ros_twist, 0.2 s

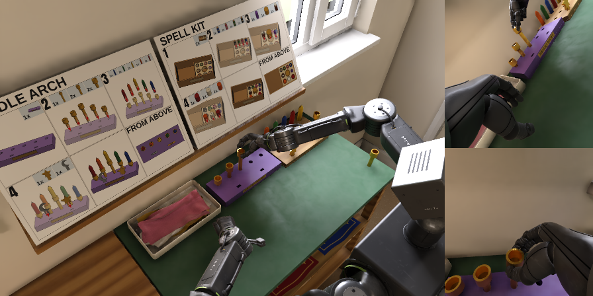R 665 -51 125, 27 54 -80, 90 -43 2, 22, tips 13 22 104, 20 57 105, 6 57 105, -8 36 47, -18 35 43. L 467 187 69, 15 -8 -99, -88 45 -17, 38, tips 13 -14 105, 18 -64 105, 3 -64 105, -10 -65 102, -23 -67 92. Base. Camera 19 597 1091, 53 -45 -72, -65 -76 0

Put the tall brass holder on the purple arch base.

right_twist: {linear: {x: 0.001, y: -0.006, z: -0.018}, angular: {x: 0.00, y: 0.00, z: 0.00}}
right_gripper: {position: 0.007}
right_thumb: {thumb_x: 0.000, thumb_y: 0.000, thumb_z: 0.000}
right_index: {index_x: 0.000, index_y: 0.000, index_z: 0.000}
right_middle: {middle_x: 0.000, middle_y: 0.000, middle_z: 0.000}
right_ring: {ring_x: 0.000, ring_y: 0.000, ring_z: 0.000}
right_little: {little_x: 0.000, little_y: 0.000, little_z: 0.000}
left_twist: {linear: {x: 0.000, y: 0.000, z: 0.000}, angular: {x: 0.00, y: 0.00, z: 0.00}}
left_gripper: {position: 0.038}
left_thumb: {thumb_x: 0.000, thumb_y: 0.000, thumb_z: 0.000}
left_index: {index_x: 0.000, index_y: 0.000, index_z: 0.000}
left_middle: {middle_x: 0.000, middle_y: 0.000, middle_z: 0.000}
left_ring: {ring_x: 0.000, ring_y: 0.000, ring_z: 0.000}
left_little: {little_x: 0.000, little_y: 0.000, little_z: 0.000}
cmd_vel: {linear: {x: 0.000, y: 0.000}, angular: {z: 0.00}}
